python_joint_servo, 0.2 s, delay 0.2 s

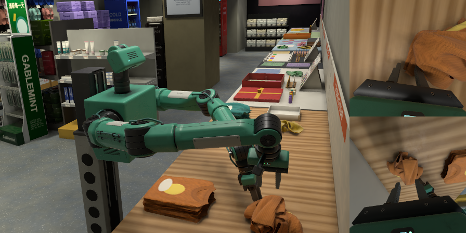R joints 106 39 -102 45 -59 95 -83, 754 -400 205, 0 36 -93, -100 -1 -1, 40. L joints 99 -21 -117 44 -78 68 64, 702 -211 25, 29 1 -96, 0 -100 -1, 38. Torso joints 503. Base. Camera 847 -1387 727, -35 89 -30, 94 35 -5
right.servo_j([1.853, 0.680, -1.774, 0.780, -1.032, 1.661, -1.447])
right.gripper.move(0.040)
left.servo_j([1.721, -0.364, -2.046, 0.761, -1.360, 1.183, 1.120])
left.gripper.move(0.038)
torso.move(0.503)
base.move(0.000, 0.000, 0.000)

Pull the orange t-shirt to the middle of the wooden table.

left.servo_j([1.710, -0.370, -2.050, 0.746, -1.362, 1.179, 1.113])
